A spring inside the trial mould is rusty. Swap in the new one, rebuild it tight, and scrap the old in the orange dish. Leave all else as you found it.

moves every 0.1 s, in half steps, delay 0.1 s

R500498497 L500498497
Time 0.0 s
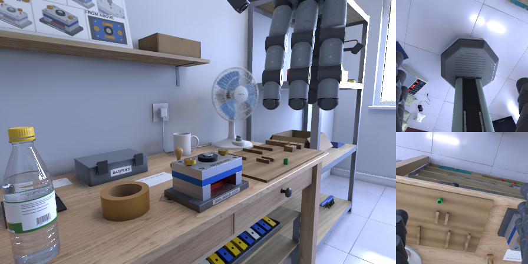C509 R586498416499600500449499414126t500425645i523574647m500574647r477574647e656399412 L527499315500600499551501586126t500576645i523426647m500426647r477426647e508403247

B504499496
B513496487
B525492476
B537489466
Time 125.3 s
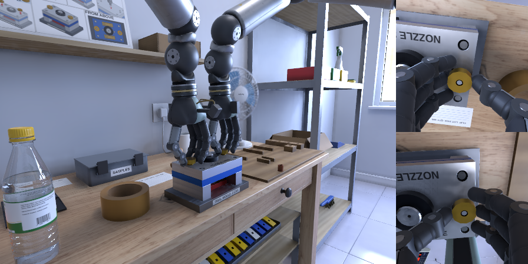C509 R513535405505600503574494567024t500481644i523515646m500522647r477517646e570422424 L490536383505600504425506434024t500519644i523485646m500477647r477484646e468437314

R500500503500612500500t500521490i500492497m500479493r500491497 L503498502502612501500i500508497m500522493r500509497
R503498502502612501500t500520491i500495498m500477492 L505498504502614501500m500523492
R506500502502614501500t500518491m500475492 L508496503500614503500m500524492
R506500502500614500500t500518492i500499500m500476492r500499500e512524520 L509498502500614503500t500482492i500501500r500501500
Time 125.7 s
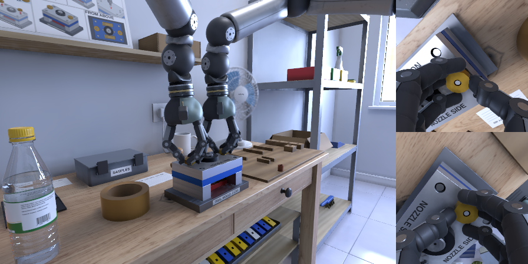C509 R512535406506600499599494490022t500485643i523504642m500524647r477505642e572429429 L490536384507600500401507512021t500516643i523496642m500476648r477495642e470433318

R507500501500612500500t500516493 L510498500500614503500t500483493i500500501m500523493r500499501
R507500501502612501500i500501501m500477493r500501501 L511498499502612501500t500484493i500499501m500522493
R508500499502614501500t500515494m500478493e518530522 L511498499500614500500t500485494m500521494r500498501
R508500499500612500500t500514494i500502501r500502501 L510498497499614502500t500485494i500498501m500517495r500498501
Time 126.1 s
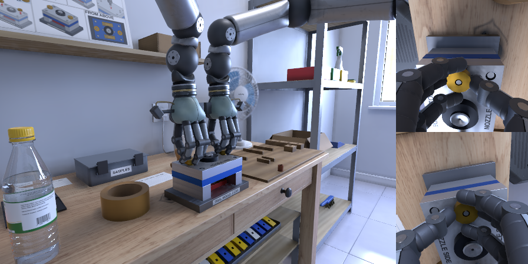C509 R513535407503600495556494417022t500484643i523503642m500524647r477505642e576435434 L490536384503600495445506583021t500517644i523496642m500478647r477495643e474427324

R507500498500612500500t500513495m500479494e517524518 L511498496502614501500t500487495m500516496r500497501
R507500498502612501500i500502501m500480494r500502501e510508510 L509500495502612501500t500488495i500497501m500517495e508490509
R508500496503614500500t500512495 L509498495502614501500t500489496i500497501r500497501e502500504
R506500495501612498500e507518508 L509500492500612500500t500490496m500516495e500504503
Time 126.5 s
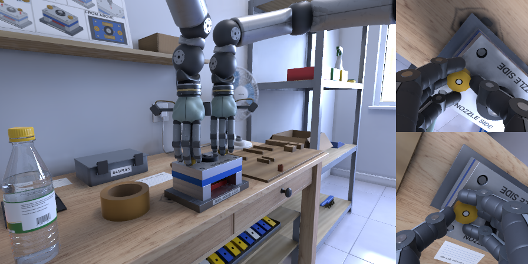C509 R514535407498600494474494404022t500484644i523505643m500523647r477506643e580439438 L491536385498600494527506596022t500517644i523494643m500478648r477493644e477423327

R505500496500610500500t500511495i500502500m500481494r500501500e504512505 L508500493500610500500e498502499
R505500496499608502500t500511496e503498502 L506498492503610500500
R505498496498610503500t500510496r500501500e508502506 L505498491507612498500
R505498496495604504500t500506498m500489497e509502507 L505498491507604498500t500494498m500509498
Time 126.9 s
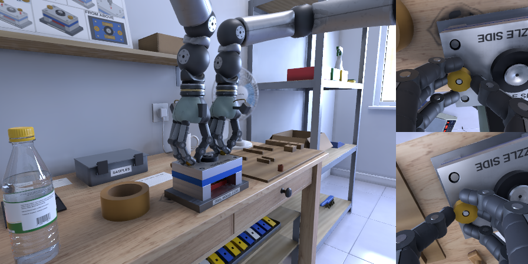C509 R515535407494600497411494455022t500484644i523507643m500523647r477508644e581441440 L492536384495600498590505543022t500518645i523492644m500478648r477491644e477421326

R504498498494588501500t500501500i500499500m500499500r500499500e505498504 L505496491507588498500t500499500m500501500
R504496498497562500500t500499500i500499500m500501500r500500501 L503498492504560498500t500501500m500499500
R504498498499528502500i500501500r500501500 L504498495503528500500i500499500r500499500
R503498500t500499499m500500499 L503498500t500501500i500498500r500498500
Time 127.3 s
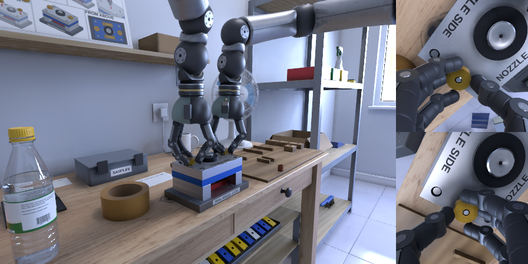C509 R515534406491600498402492518025t500483644i523507643m500526648r477508644e583441441 L492536383498600505598503480025t500518645i523492644m500475648r477491644e477417323

R502498501500500500500t500498500r500502500 Lt500502500i500498500m500500499r500498500
Rt500495500i500505500m500503499r500505500 Lt500505500i500495500m500497499r500495500
R501498498t500491500i500516502m500506499r500514501 Lt500508500i500487502m500494499r500487502
Rt500492501i500520503r500514502 Li500487502m500495499r500487502
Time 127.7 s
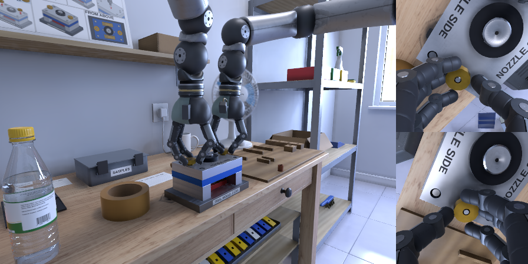C509 R515534406491600498403492522028t500481644i523508643m500527647r477510644e583441441 L492536383498600505597503477029t500520645i523489644m500474648r477489644e477417322

Ri500518503m500502500r500512502 Li500489502m500499499r500490502
Ri500507502m500498500 Lm500502500r500494501
R500496500500488500500i500501501m500496500e496488495 L498496499498488499500m500504500
R497492500503460500500t500499500m500496500r500502501 L497492500497460500500i500498500
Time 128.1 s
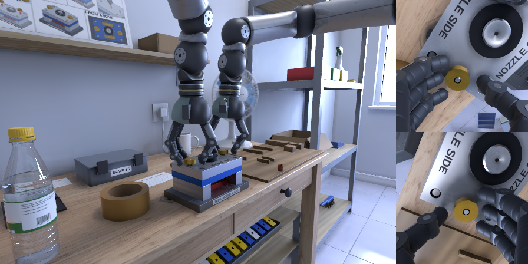C509 R515534406491600498403492521040t500474645i523527646m500531647r477524646e583441441 L492536383498600505597503477038t500527645i523476646m500470647r477476647e477417322

R496488499504430498500m500496500 L497488500493430502500e493526509
R496488499505408496500 L500488500492406504500e491534515
R497492500507392498500 L503492500493392502500e497532518
R498496499503388500500 L503496500496388502500e497528513
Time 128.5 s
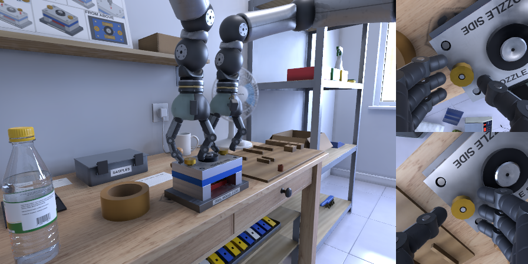C509 R514533406494600498404493473036t500473645i523526647m500526647r477526647e581435439 L491534383495600500597505526036t500527645i523475646m500473647r477475647e475422323

R500496497500388500500 L503498500497388500500m500501500
R501498498500388500500 L502498501500388500500
R501498498500388500500 L500498500500388500500e496518502
R498498499500388500500 L501498498500388500500
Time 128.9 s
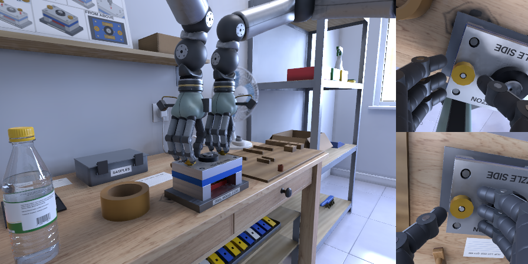C509 R514532406497600495458494410035t500473645i523526647m500526647r477526647e579430435 L491534383497600495544506590035t500527645i523474646m500474647r477475647e474428324

R500498497500386500500e481470472 L501498498500388500500
R501498496500386500500 L501500498498386499500
R501496498500388500500 L501498498498386499500e490524490
R501498498500386500500 L501498498500386500500e491512485
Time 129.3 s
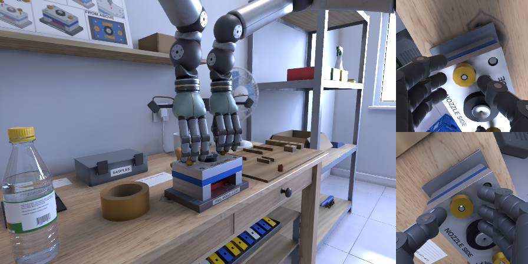C509 R513532406502600495541495409035t500473645i523526647m500526647r477526647e575423430 L491534383502600494461506592035t500527645i523474646m500474647r477475647e472432322

R501498498499386502500e482480471 L501498498500388500500
R504496498500386500500e486492479 L503498500500388500500e493504489
R504498498500388500500e488498486 L500500500500388500500e494502488
R504498498500388500500e492502491 L500498500498386499500
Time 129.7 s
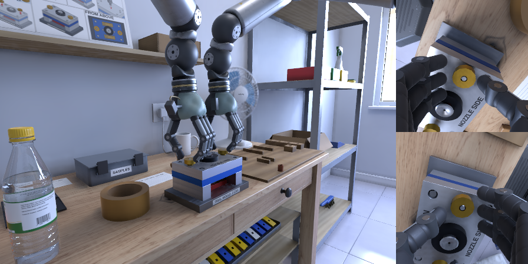C509 R514532405505600498596494472035t500473645i523526647m500526647r477526647e572418424 L491534383506600498405506530035t500527645i523474646m500474647r477475647e470435318

R503500500500388500500t500503500i500497500m500497500r500496500e494504495 L504500498500386497500t500497500i500502500m500504500r500503500
R504506498500388500500t500506500i500493500m500493500r500493500e494504495 L502506497500388500500t500493500i500506500m500507500r500507500e495508491
R504510498500396500500t500510500i500490500m500490500r500490500e496508499 L501510498500398500500t500490500i500509500r500510500e500502497
R506510499500412500500t500505500i500495500m500495500r500494500e496506499 L503508500500414500500t500495500i500509500m500506500r500505500e498512499
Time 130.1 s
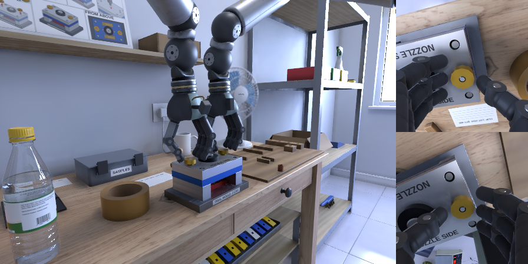C509 R514533405505600503584494554031t500475645i523524647m500523647r477523647e570418422 L491535383505600503415506447030t500525645i523476646m500477647r477477647e468437315

R503508500500454500500t500505500i500494500m500500499r500494500 L501506498498452499500i500504500m500501500r500505500e499514502
R498506496500514500500t500508497i500497498m500494498r500497498 L498506496500512500500i500499500m500502499r500501499
R497504498500562500500t500517493i500492497m500488496r500492497 L498504496500562500500t500490497i500502499m500507498r500505499
R498502499500592500500t500524488i500489495m500481494r500489495 L498500499500594500500t500481492i500508497m500513496r500509497e507482513
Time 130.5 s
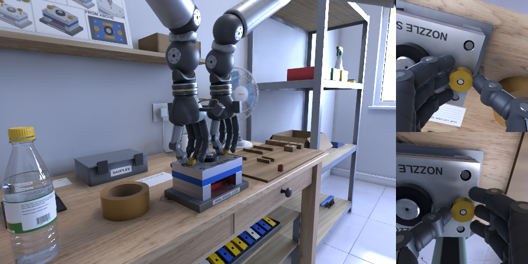C509 R514535405504600504562494578025t500480645i523516646m500522647r477515647e570419422 L491536383504600505437506423026t500521645i523483646m500478648r477484647e467438314

R499500502500608500500t500521490 L499498502502610501500t500475487i500512495m500518494r500512495
R502500504500612500500t500520491i500493498m500478493r500493498 L503498502502612501500t500477489m500519494
R503500502500612500500m500476492 L505496504500612503500i500506498m500521493r500506498
R505500504502612501500 L508496503500612503500t500480491
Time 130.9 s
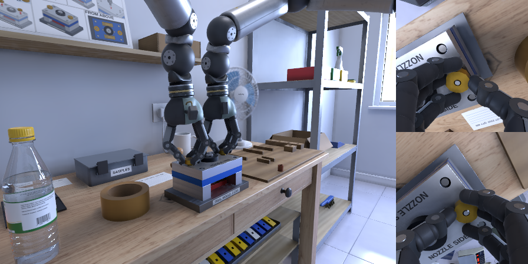C509 R512535405506600500599494512022t500485643i523506642m500524647r477505642e571427427 L490537383506600501401506489021t500515643i523493642m500476647r477494642e469434317

R506500502502614501500t500518492e514524521 L510496503500614503500t500481492i500501501
R507500501502614501500t500517493i500500501m500476493r500501501 L510496500500614500500t500482492i500499501m500521493r500499500
R507500501502614501500t500516493i500501500m500477493 L511498499500614500500t500483493i500498501m500519494r500498501
R507500501500612503500t500515494i500502501m500478494r500502501e520532526 L511498499502614501500t500485493i500497501m500518495r500497501
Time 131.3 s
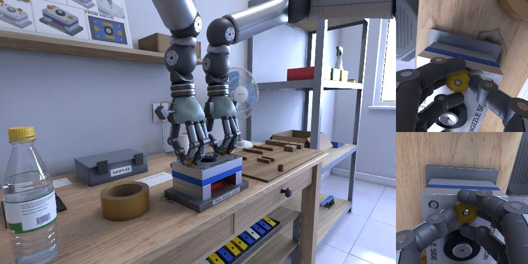C509 R513535406504600496573494432022t500484643i523504642m500523647r477504642e574433432 L490536384505600496427506568022t500516644i523495642m500477647r477497642e473429322

R508502499502612501500t500514495i500502501m500481495 L512498497500614503500t500486494m500517495
R508502499500612500500t500513495i500502501m500480494r500502501 L511498496500614503500t500487494i500497501m500516495r500497501
R507502498500612500500t500512495i500502501r500502501e511518511 L509498495500614500500
R507502498502612501500t500511496i500502501m500484496r500503501e508502506 L511498493500612500500t500486494e504498505
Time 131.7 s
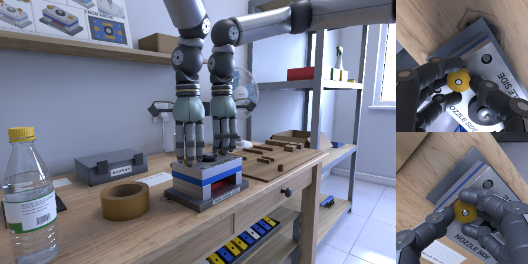C509 R513535407499600494498494400022t500484644i523506643m500523647r477505643e579440438 L491536385499600494504506600022t500517644i523492643m500477647r477494643e477424327

R507502498503608500500t500510497i500503501 L509498492500608500500t500484493i500501500m500517495r500501500e498502499
R505502496501606498500t500509496m500483495e502512504 L507498491500606500500e496504495
R506500495500610500500m500482495e502502501 L507498491502610501500e496498492
R506500495498610503500t500509497r500501500e505498504 L505496491504610498500e495486484
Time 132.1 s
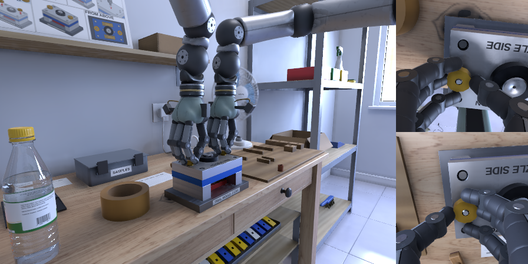C509 R514535407495600496424494435022t500483644i523508644m500523647r477508644e581441440 L492536384495600496577506564022t500517644i523491644m500477647r477493643e477422327

R505500496495606504500t500506498m500488497e508502506 L503496490507606498500t500489496m500512497e496482479
R505498496496590502500t500502500m500497500r500499500e503496502 L502496491507590498500t500498499m500503499e496484479
R504498498497566500500t500499500m500501500r500499500 L502496491504566498500t500501500i500499500m500500499r500499500
R503498500497534500500i500501500r500501500 L501496493504534498500t500501500m500500499
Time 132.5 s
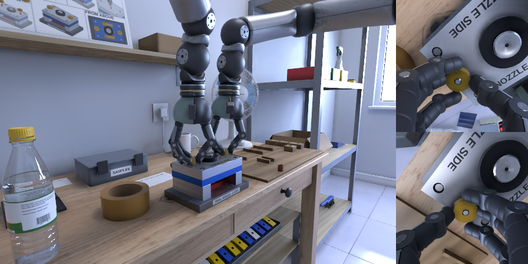C509 R515534406491600498401491506024t500483644i523509644m500524648r477509644e583440441 L492536383497600503600504492023t500517644i523492643m500476648r477494643e477419323

Rt500499500m500500499r500502500 L500498497501510498500t500501500i500498500r500498500
R501498498500502500500t500499500i500502500m500500499r500503500 Lt500501500i500498500m500501500r500498500
Rt500496499i500505500m500503499r500504500 L503498500t500504499i500495500m500497500r500495500
Rt500492500i500514501m500506499r500512501 Lt500509500i500488502m500494500r500487502
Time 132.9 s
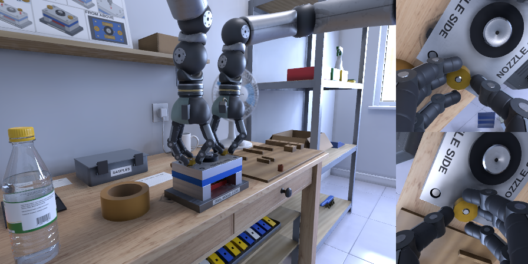C509 R515534406491600498403492522027t500482645i523510644m500526648r477510644e583441441 L492536383498600505597503477027t500519645i523491643m500474647r477492643e476418322

Rt500492500i500514502r500513502 Lt500509500i500487502m500494499r500485502
Rm500502500r500512502 Lt500506500i500489502m500498499r500487502
Rm500498500 Lt500503501i500493502m500501500r500492502
R501498498500492500500i500503501m500497500 L500498500500492500500m500503500
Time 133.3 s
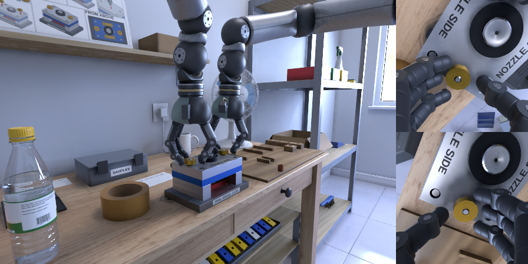C509 R515534406491600498403492522039t500474645i523523646m500531647r477522646e583441441 L492536383498600505597503477040t500527644i523478645m500469647r477479645e476418322

R497494500503468500500m500496500e493482492 L497492500499470502500m500504500
R494490501506442499500 L497488500496444502500i500499500
R496486499506420499500r500501500 L500488500493420502500r500499500e496524515
R498488499505406496500 L503490500493404502500e494534518
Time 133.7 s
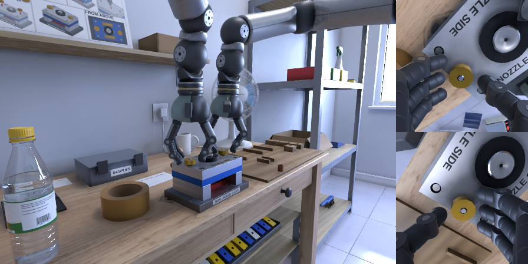C509 R514533406492600498400492499037t500473645i523526647m500527647r477525646e582437439 L491535383497600503600503500037t500528645i523475647m500473647r477475646e476419322

R500494500504398498500m500499500 L502496501494398501500m500501500
R500498500501398498500 L502498501497398500500
R500500500500398500500 L503498500499400502500
R500498500500398500500e489476484 L501498498499398502500
